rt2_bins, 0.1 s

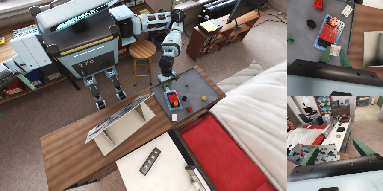R 387 -299 489, 86 39 -34, 42 -91 2, 110. L 425 366 103, 36 -4 -93, -9 -100 1, 30. Base. Camera 775 -24 896, -42 24 -87, 48 88 1

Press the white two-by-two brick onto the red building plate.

0 128 128 128 128 128 128 0 138 135 128 128 127 116 255 128 128 128
